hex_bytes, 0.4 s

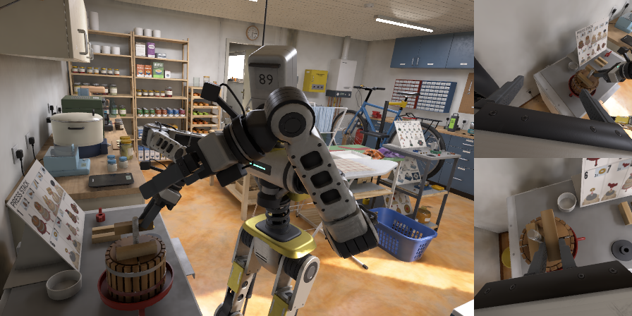R -230 404 710, -52 82 -25, -42 1 91, 24. L -90 170 422, -79 59 17, 33 18 93, 110. Base. Camera 601, 2 28 96, 100 -7 0

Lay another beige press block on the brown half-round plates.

6E980099480F8047E9A5A800800800800800800000800800800
